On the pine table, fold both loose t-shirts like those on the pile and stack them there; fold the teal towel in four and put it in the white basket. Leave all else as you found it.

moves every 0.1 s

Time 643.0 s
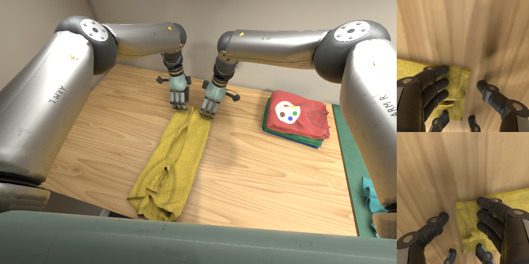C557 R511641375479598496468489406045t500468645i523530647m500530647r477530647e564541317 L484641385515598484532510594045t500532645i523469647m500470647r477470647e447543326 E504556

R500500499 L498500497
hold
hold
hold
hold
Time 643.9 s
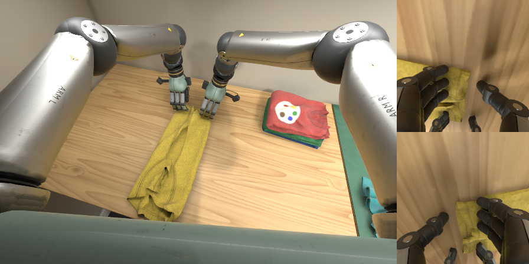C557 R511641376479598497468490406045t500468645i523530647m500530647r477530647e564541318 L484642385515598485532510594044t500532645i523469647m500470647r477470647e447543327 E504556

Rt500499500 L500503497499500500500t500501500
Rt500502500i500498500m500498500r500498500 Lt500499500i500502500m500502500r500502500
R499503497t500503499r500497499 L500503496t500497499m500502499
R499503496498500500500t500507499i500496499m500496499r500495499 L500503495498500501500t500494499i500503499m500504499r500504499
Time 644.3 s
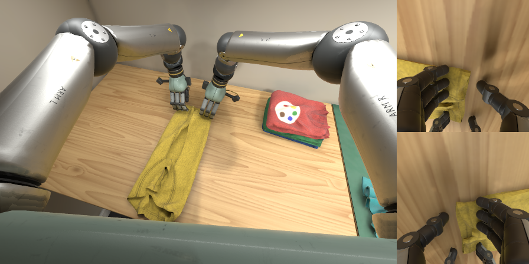C557 R511642376479598497468490406043t500469644i523529647m500529647r477529647e564541318 L484642385515598485531510594042t500531644i523470647m500471647r477471647e447543327 E504556

R499503495497499501500t500512498i500494499m500494499r500494499 L499502494497500501500t500490498i500505499m500506499r500505499
R499503494497499501500t500510498i500495499r500495499 L499502494497500501500t500490498m500505499
R499503494497500501500t500511498i500494499m500494499r500494499 L498502494497500501500t500489498i500506499m500506499r500505499
R499502495497500501500t500506499 L498501494497500501500t500493499r500504499
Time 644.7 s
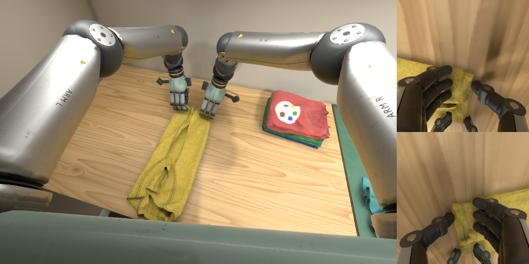C557 R510642374478597494469487406026t500479642i523523645m500523646r477522646e563542318 L484642383514597481531514594026t500521642i523475646m500477646r477476646e449544326 E504556

R499501495497500501500t500507499i500495499m500495499r500495499 L499501494t500493499i500505499m500505499r500505499
R499501495t500507498i500495499m500495499r500495499 L499500495498500500500i500504500m500505500r500505500
R499501495498500500500t500506499i500495500m500495500r500495500 L498501495498500501500t500494499i500505500m500505500r500505500
R499501495498500500500t500505499i500496500m500496500r500496500 L499501495498500501500t500495499i500505500m500505500r500505500
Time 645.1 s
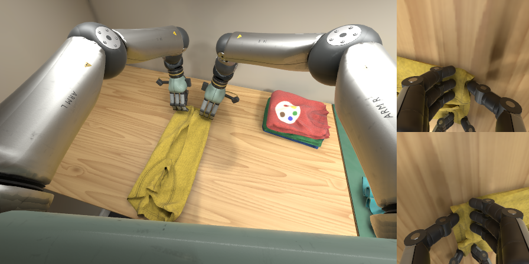C557 R510642373477597490469483407014t500486641i523517645m500518645r477517645e563542318 L483643382513597478531517593015t500515642i523480645m500482646r477482645e451545326 E504556

R499501496498500501500t500504500i500496500m500496500r500496500 L499501494498500501500t500494499i500505499m500505499r500505499
R499501496498500501500t500504499i500497500m500496499r500496499 L499501494498500500500t500495499i500504499m500505499r500504499
R499502496498500501500t500504500i500497501m500496500r500496500 L499501495498500500500t500496499i500504499m500504499r500504499
R499502496i500497501m500496500 L499501495498500501500t500496500m500503500r500503500
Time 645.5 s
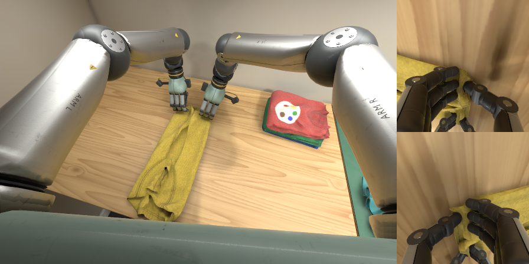C557 R509643372476596488469480407008t500489641i523513644m500514645r477513645e562543318 L483643380512596475531520593006t500510641i523485644m500487645r477486645e453546326 E504556

R499501495499500500500t500503500i500498501r500497500 L499501495t500497500i500502501m500503500r500503500
R499502495t500504499i500498500m500497499r500497499 L499501495t500497500i500502501
Rt500504499i500498500m500497499r500497499 Lt500497500i500502501m500503500r500503500
Ri500499501r500497500 Lt500496499m500504500r500503500
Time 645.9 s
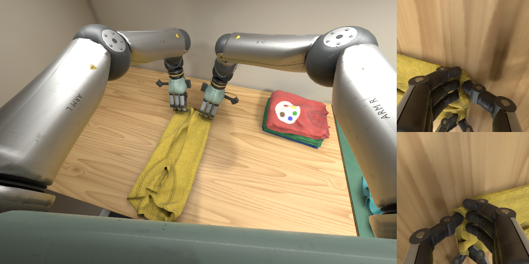C557 R509642371476596487469480407002t500492641i523509643m500512645r477509644e562543318 L483643380511596474531521593002t500508641i523489644m500488645r477490645e453546326 E504556

Rm500497499 L500502497i500501501r500503500
R500502498t500503499r500498500 Lt500496499i500502501m500504499r500503500
R500503498i500499501m500496500 Lm500505499
Rt500504500 Lt500495499
Rt500504499r500499500 Lt500495498i500502500r500502499
Rm500496499r500498500 Lt500494498m500506499
Rt500505499i500498501m500495499 Li500503500m500506498
Rt500505498 L500502498
Ri500498500 Lr500501500
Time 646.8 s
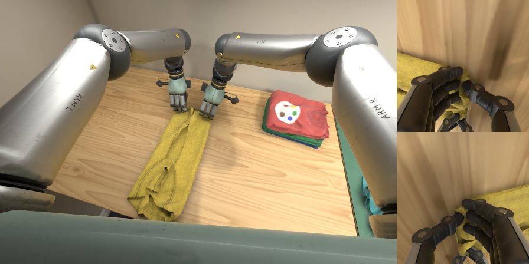C557 R509642371476596487469479407001t500493642i523507644m500512646r477506645e562543318 L483643380511596474531521593001t500508642i523491645m500489646r477493644e453546326 E504556

Rt500506498i500498500m500494498r500498500
R500503499 Lm500507498
Lr500501500
Ri500497500m500493498
Rr500499499 Lt500493498
Rt500506497 Lr500501500
Rr500499500 Lt500493497
Li500503500r500502500
R500502498 L499502498t500493497m500508498
R500497497502500500500 L499497497502500498500
R500491496504500500500m500492498 L498490496504500498500i500504499m500509497
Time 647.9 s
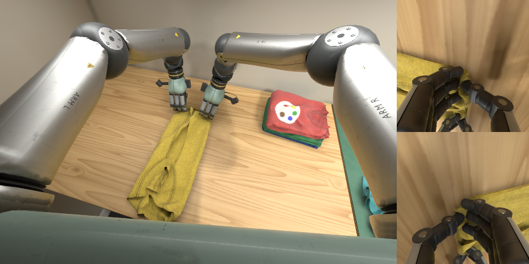C557 R509642370476596488469480407001t500493642i523506644m500512646r477504645e563542318 L482642379512596475531520593001t500507643i523492645m500488647r477495645e450544326 E504556

R499485495505500499500r500499500 L497484495505500498500t500492497r500502500e473488501
R499482493505500499500t500503499i500500501m500494498r500501500 L497481494505500498500t500496498i500501500m500507497r500500501e472490501
R499481492506500499500t500500501i500502501m500496499r500502501 L496480492506500497500t500499500i500498501m500506498r500498501
R499480492508500499500 L497479492507500497500
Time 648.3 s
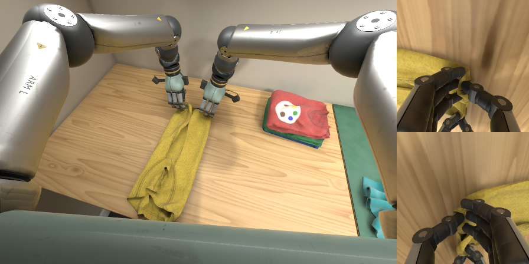C557 R509635368478597496468488406000t500493642i523506645m500511647r477505645e570536316 L481635377515597483532511594000t500506643i523494645m500488647r477495645e435537326 E504556

R498479490508500498500 L497479491507500496500r500499500
R497479489508500498500 L497479490508500496500
R496479489509500498500t500502499 L496479488508500496500
R497480488509500498500i500499500m500496499 L496480487508501497500
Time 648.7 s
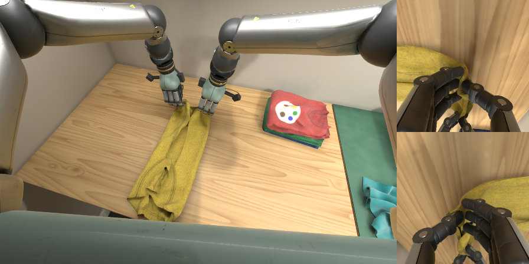C557 R508626364481598508468502405000t500492643i523507645m500510647r477506645e576529314 L480626373521598495532498595001t500507643i523493645m500489647r477494645e418531322 E504556

R497481487508500498500 L496481487508501497500
R497483486508500497500 L496483486508500497500
R496486486508500497500 L496485486508500497500
R496487487507500497500 L496487486507500497500
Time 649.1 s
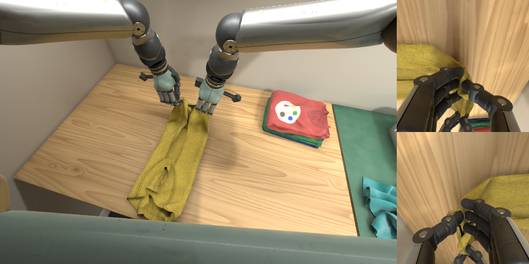C557 R506618359485597521468515406000t500492643i523506645m500510647r477506645e579523312 L479618368525596507532485594001t500507643i523493645m500489647r477494645e405527317 E504556

R497487487507500498500r500499500 L496488487507500498500m500506498
R497488489506500498500 L497489489506500498500
R499493493503500499500 L499492493
L500497498501500500500
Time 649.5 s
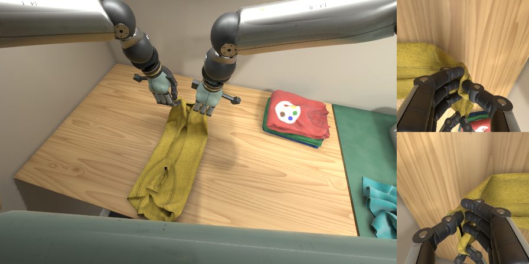C557 R505614355487595529469524408000t500492643i523506645m500510647r477505645e579520311 L477614364528595515531476592001t500507643i523493645m500489647r477494645e397526313 E504556

R501500499
R501500499500500500500e497498500 L501500499500500500500
hold
hold
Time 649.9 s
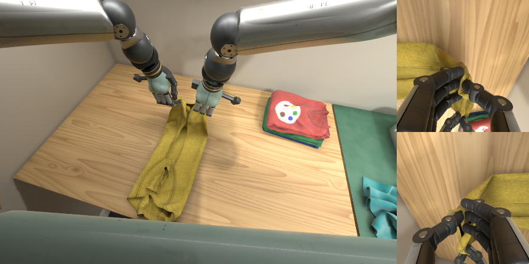C557 R505614355488595529469524408000t500493643i523506645m500510647r477505645e578518310 L477614364528595515531476592001t500507643i523493645m500489647r477494645e397526312 E504556

L500499499
hold
L501500500
L501499500
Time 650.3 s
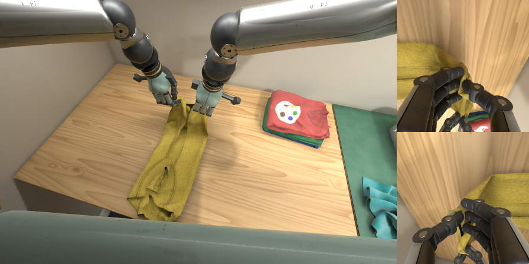C557 R505614355487595529469524408000t500493643i523506645m500510647r477505645e578519310 L477614364528595515531476592001t500507643i523493645m500489647r477494645e397526313 E504556

L501499500
hold
hold
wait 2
R500499499501500500500
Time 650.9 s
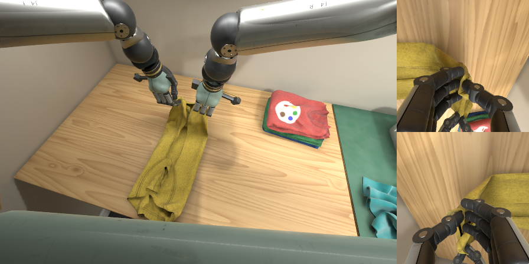C557 R505614355487595529469524408000t500493643i523506645m500510647r477505645e578519310 L477614365528595515531476592001t500507643i523493645m500489647r477494645e398526313 E504556

hold
hold
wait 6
B495501500
B485504500
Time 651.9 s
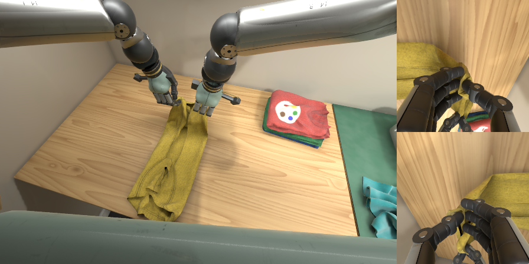C557 R504614355487595529469524408000t500493643i523506645m500510647r477505645e578518310 L477614364528595515531476592001t500507643i523493645m500489647r477494645e397526312 E504556

L500498497501500500500 B474507500
L499496495 B464509500
B455512501
B447514501
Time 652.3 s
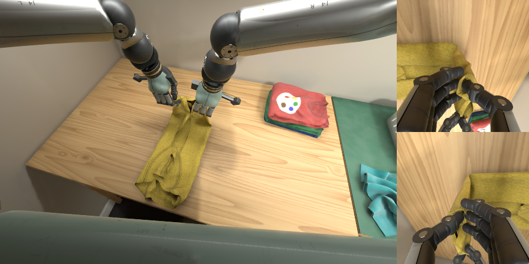C557 R504614354487595529469524408000t500493643i523506645m500510647r477505645e578518310 L477614364528595516531475592001t500507643i523493645m500489647r477494645e397526312 E504556

B442515500
B438516500
B438516500
B438516500
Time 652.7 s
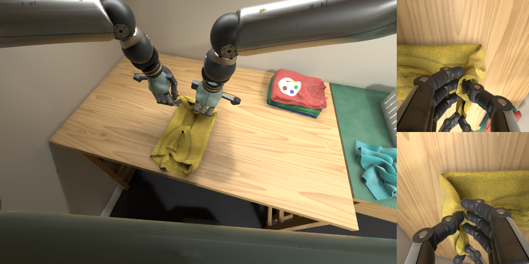C557 R504614355488595529469525408000t500493643i523506645m500510647r477505645e578518311 L477614365528595516531475592001t500507643i523493645m500489647r477494645e397526313 E504556

B440515500
B446514501
B453512501
B460510500
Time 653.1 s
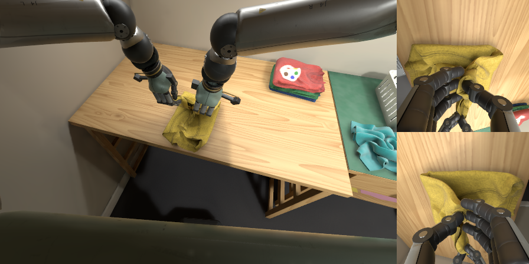C556 R505614356488595530469525408000t500493643i523506645m500510647r477505645e578519312 L477614365528595516531475592001t500507643i523493645m500489647r477494645e398527314 E504556

B470508500
B481505500
hold
hold
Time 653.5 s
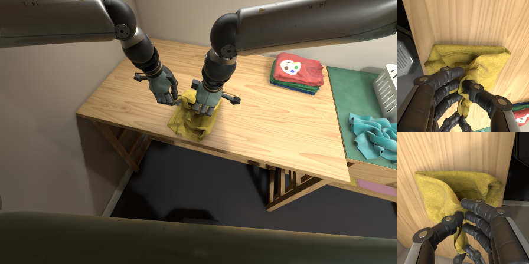C556 R505614356488595530469525408000t500493643i523506645m500510647r477505645e579519312 L478614366528595516531475592001t500507643i523493645m500489647r477494645e398527314 E504556

hold
hold
hold
hold
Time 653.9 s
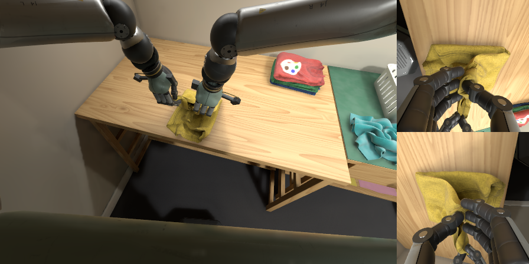C557 R504614355487595529469524408000t500493643i523506645m500510647r477505645e578518310 L477614365528595516531475592001t500507643i523493645m500489647r477494645e397526312 E504556

hold
hold
hold
hold
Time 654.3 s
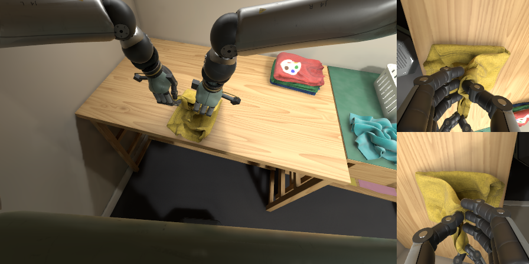C557 R504614355488595529469524408000t500493643i523506645m500510647r477505645e578519310 L477614365528595516531475592001t500507643i523493645m500489647r477494645e397526313 E504556

hold
R500503496 L500502495
R499507493 L499507493
R498509491 L498510492
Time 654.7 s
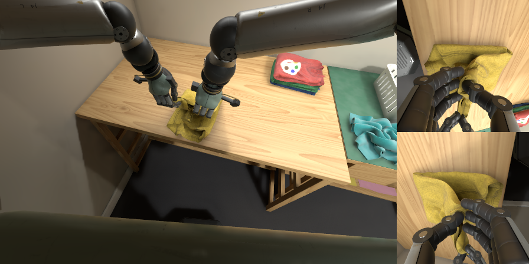C557 R504616354487595529469524408000t500493643i523506645m500510647r477505645e578520311 L477616363528595516531475592001t500507643i523493645m500489647r477494645e397527313 E504556

R498509492 L498509491
R498510491 L498510489
R498511490 L498511490500500501500
R498512490 L499512490
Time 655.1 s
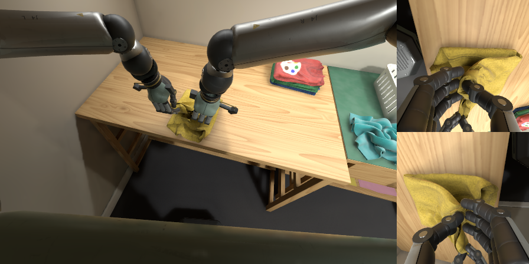C557 R503620351488595529469524408000t500493643i523506645m500510647r477505645e577522312 L476620360528595516531476592001t500507643i523493645m500489647r477494645e395530312 E504556

R498513491 L499513491
R498514492499500500500 L498514491499500501500
R498515492498500501500 L498514492498500501500
R499514494497500501500 L499514494498500501500
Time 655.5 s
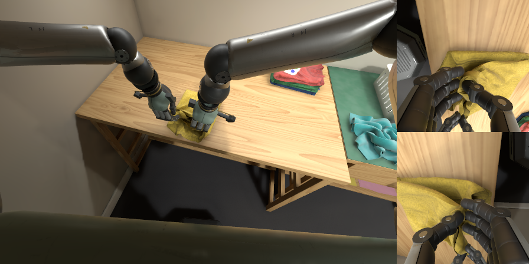C557 R502626348488595528469523408000t500493643i523506645m500510647r477505645e576526314 L475626357527595515531477592001t500507643i523493645m500489647r477494645e394533312 E504556

R500513494497500501500 L499514494497500501500
R499513495498500501500 L499513494
R499512495 L499512495498500500500
R499511495498500500500 L499511495498500501500
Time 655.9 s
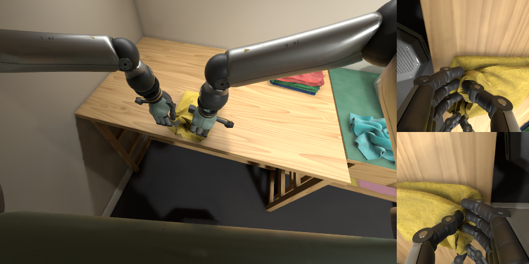C557 R501632346486596525469520407000t500493643i523506645m500510647r477505645e576530314 L474632354526596511531480593001t500507643i523493645m500489647r477494645e395536313 E504556

R499510495498500501500e496506502 L500509496
L500505497
R501501498
hold
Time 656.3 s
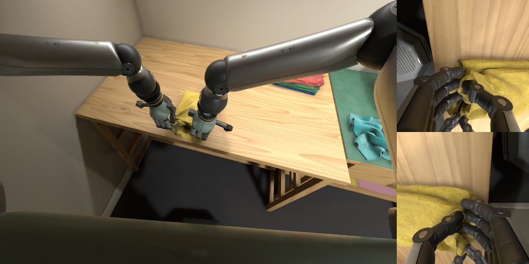C557 R501636344486596523468518407000t500493643i523506645m500510647r477505645e575532315 L474636353525596510532482593001t500507643i523493645m500489647r477494645e395537314 E504556

hold
L501500499499500500500
hold
R500500499 L501500499
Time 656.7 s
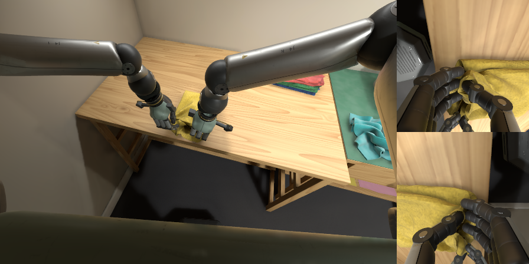C557 R501636344486596523468518407000t500493643i523506645m500510647r477505645e575532315 L474636353525596509532483593001t500507643i523493645m500489647r477494645e396538314 E504556

R500502498 L500502498
R500503498498500500500t500501500r500501500 L500503498499500500500t500499499m500505498
R501502498497500500500t500498501i500503501m500498499r500503501 L500502499497500501500t500502501i500498501m500503499r500497501
R501500499497500501500t500494501i500506501m500501499r500507501 L501500500497500501500t500506501i500495501m500499499r500494501
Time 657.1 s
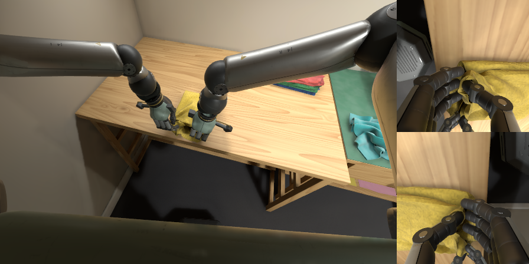C557 R501637344486597521468516406000t500493643i523506645m500510647r477505645e575533315 L474638353525597508531484594001t500508643i523493645m500489647r477494645e396538315 E504556

R501499500t500490501i500510501m500506499r500510501 Lt500510501i500492501m500495499r500491501
Rt500490502m500507500 Lt500510501m500494499
Rt500493501m500505500 Lt500507501
Rt500497500 Lt500503500m500498500
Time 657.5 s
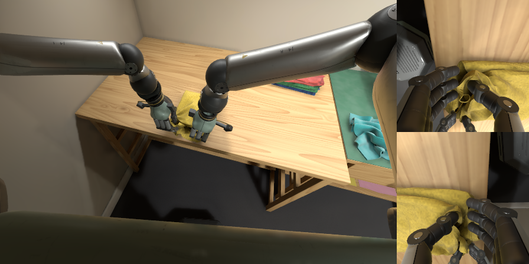C557 R501638344485597519468514406015t500483645i523515646m500516646r477515646e576533315 L474638353524597506532486594015t500517645i523485646m500484646r477485646e397538315 E504556

Rt500499500 Lt500501500i500499500r500499500
Rt500497500i500504500m500503500r500504500 Lt500503500i500496500m500497500r500496500
hold
hold
hold
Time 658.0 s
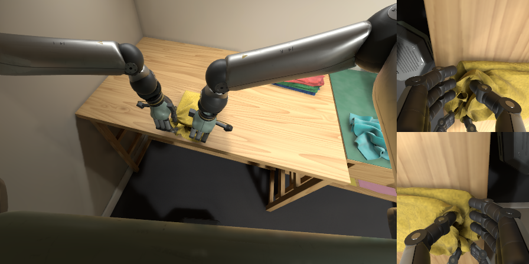C557 R501638344485597519468514406020t500481645i523518646m500518646r477518647e576533315 L474638353524597506532486594020t500520645i523482646m500482646r477482646e397538315 E504556

R500500496499500500500 L499500496499500501500
R498501491496500501500 L498501491496500502500
R496502487494500502500 L497502487494500502500
R496502485493500503500 L496502485493500502500e504498502
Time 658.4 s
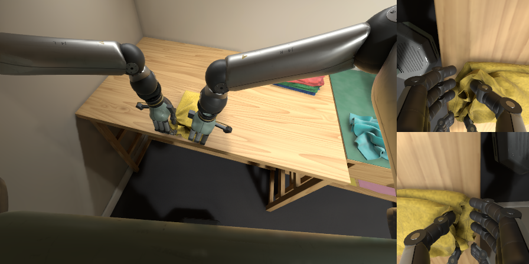C557 R500638341483598514468508406021t500480645i523519646m500519646r477519647e576534315 L473638350522597501532492594022t500521645i523481647m500481646r477481647e398538315 E504556

R496502484494500502500 L496501484494500502500e505498502
R496501484495500502500 L496500484495500502500e503498501
R496500484496500501500 L496500484496500501500e498500499
R496500485 L496500484
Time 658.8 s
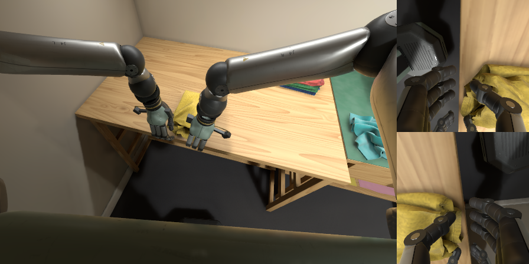C557 R497639334481598506468500405021t500480645i523519646m500519646r477519647e576536315 L470639343520598493532500595022t500521645i523481647m500481646r477481647e397537315 E504556

R495500485 L496500485
R496500485 L496500486
R497499489 L497499489
L499499494
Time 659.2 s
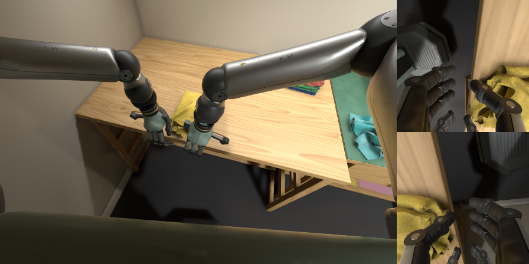C557 R495639329481598506468500405022t500479645i523519646m500519646r477519647e575536316 L469639338520598493532500595022t500521645i523481647m500481646r477481647e394537313 E504556

hold
R501500499
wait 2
R501499499
hold
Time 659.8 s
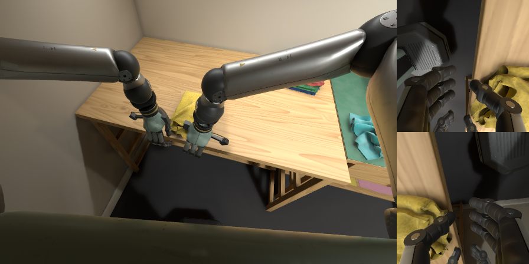C557 R495639328481598506468500405022t500479645i523519646m500519646r477519647e575536316 L469639337520598493532501595022t500521645i523481647m500481646r477481647e394537313 E504556

L501499498
hold
hold
hold
R502498499501499500500t500499500i500501500m500501500r500501500 L500497499501501501500t500501500i500499500m500499500r500499500
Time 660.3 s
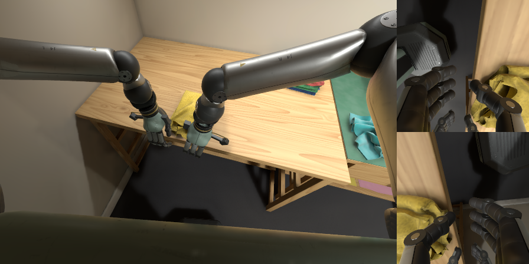C557 R495639328481598506468500405022t500479645i523519646m500519646r477519647e575536316 L469639337520598493532500595022t500521645i523481647m500481646r477481647e394537313 E504556

R502496499501497500500t500498500i500502500m500502500r500502500 L500496499502502501500t500502500i500498500m500498500r500498500
R503495499501496499500 L500495499502502501500
R503495499501496499500t500498500m500502500 L500494499501502501500t500502500
R503495498501496499500t500498500i500502500m500502500r500502500 L500494499501503500500t500502500i500498500m500498500r500498500
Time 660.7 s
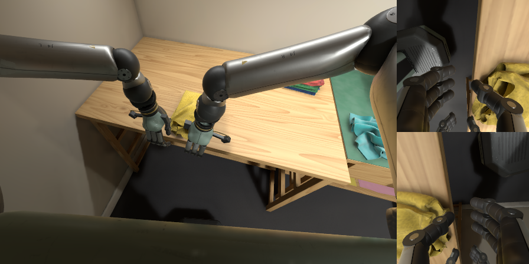C557 R497637328482598507474502403026t500478645i523521646m500521646r477521647e576535315 L468637337518598494535499594026t500522645i523479647m500479646r477479647e394536313 E504556

R503494498501495499500m500502500 L500494499502503500500t500502500
R503494499501495498500t500497500i500503500m500503500r500503500 L499494499502503501500t500503500i500497500m500497500r500497500
R503494499501495498500t500498500i500501500m500502500r500501500 L499494499502503501500t500502500i500498500m500498500r500498500
R503494499502495499500t500497500i500503500m500503500r500503500 L500494499502503501500t500503500i500497500m500497500r500497500
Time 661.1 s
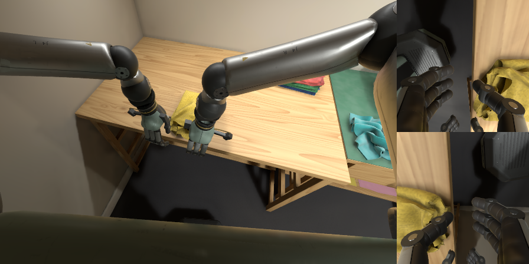C557 R497635328484598507480503402030t500475645i523523646m500523646r477523647e575532315 L468635337518598496539497592030t500525645i523477647m500477646r477477647e393534312 E504556

R504494499502495499500i500501500m500501500r500501500 L500494499502503501500t500502500i500499500m500499500r500499500
R504495499501494498500t500497500i500503500m500503500r500503500 L500494499502503501500t500503500i500497500m500497500r500497500
R504496499501494498500t500498500i500501500m500501500r500501500 L500495499502504501500t500502500i500499500m500499500r500499500
R504496499502495498500t500496500i500505500m500505500r500505500e498493499 L500497499503504501500t500505500i500495500m500495500r500495500
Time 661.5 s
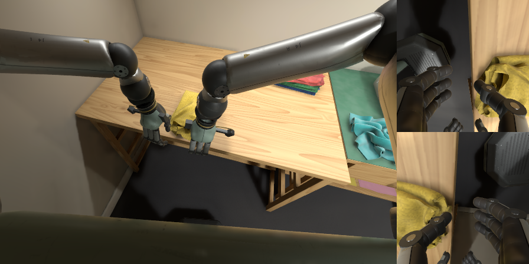C557 R499633328486599508490506401035t500473645i523525646m500526647r477525647e576530314 L467633337516599499545494589036t500528645i523474647m500474646r477474647e393533312 E504556

R504497500503496499500t500499500i500502500m500501500r500502500e499494499 L500498500503503500500t500501500i500499500m500499500r500499500
R505498504504497499500t500496500i500504500m500504500r500504500e501496499 L501498504504501499500t500504500i500496500m500496500r500496500
R506499509505499499500t500499500i500501500m500501500r500501500e502498499 L502498509505500498500t500501500i500499500m500499500r500499500
R506500511506500500500t500495500i500504500m500504500r500504500e502499499 L502499512506500498500t500505500i500495500m500495500r500495500
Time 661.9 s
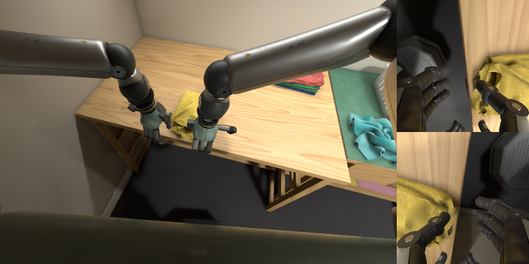C557 R501633331487598513494512401041t500470645i523529646m500529647r477529647e576527314 L468633340517598504546489588041t500530645i523471647m500471646r477471647e392533311 E504556

R505500512506500500500t500499500i500501500m500501500r500501500 L502500513506500497500t500501500i500499500m500499500r500499500
R504502509505500500500t500495500i500504500m500504500r500504500 L502502512504500498500t500504500i500496500m500496500r500496500
R503505505503500500500t500499500i500501500m500501500r500501500 L502505511503500499500t500501500i500499500m500499500r500499500
R503509503503500500500t500495500i500504500m500504500r500504500 L503509508502500499500t500505500i500496500m500496500r500496500
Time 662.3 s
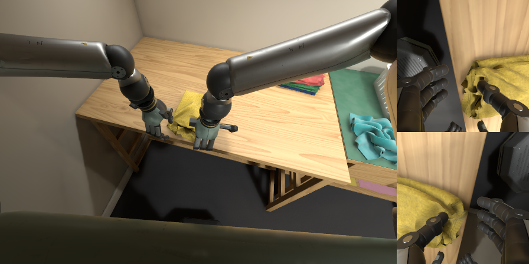C557 R503634335487597520494519402047t500467645i523531646m500531647r477531647e576528314 L469634346521597510546481587047t500533645i523468647m500468646r477468647e392534311 E504556

R503511503t500493500i500507500m500507500r500507500 L502511505502500499500t500507500i500493500m500493500r500493500
R502511501t500490500i500510500m500510500r500510500 L501511503t500510500i500490500m500490500r500490500
R501511499501500500500t500488500i500512500m500512500r500512500 L500511499t500512500i500488500m500488500r500488500
R500511498t500487500i500512500m500512500r500512500 L501510498t500513500i500488500m500488500r500488500
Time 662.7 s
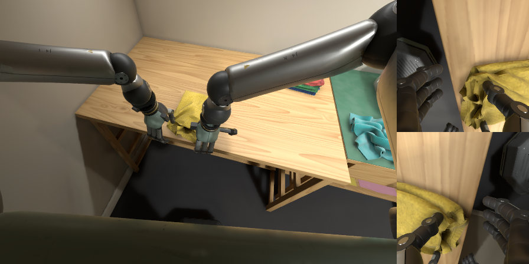C557 R503640336487597522494521402067t500457645i523542647m500542647r477542647e576531315 L469640347521597512545480587068t500543645i523458647m500458647r477458647e392538312 E504556

R500509499t500488500i500511500m500511500r500511500 L501509499t500511500i500490500m500490500r500490500
R501505499 L500506499t500508500m500493500r500493500e503501502
R501501499
hold
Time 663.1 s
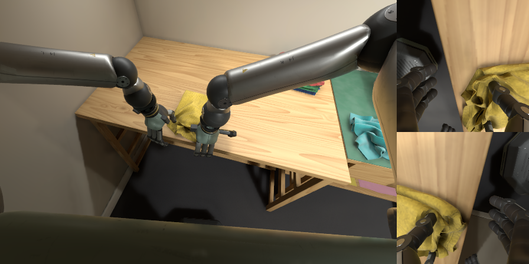C557 R503642336487597522494521402085t500448645i523551647m500551647r477551647e575533315 L469642347521597512545479587085t500552645i523450647m500449647r477449647e392538312 E504556

L501499499t500502500
hold
Lt500502499
Lt500502499
R500501499 L501500499500500499500
L501501499
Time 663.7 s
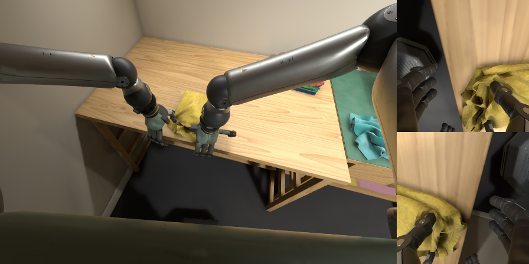C557 R503642336487597522494521402086t500447645i523551647m500551647r477551647e575533315 L469642347522597512545479587087t500554645i523450647m500449647r477449647e392538312 E504556

R500501500
L501500499
R501501499 L501501499
R501501498
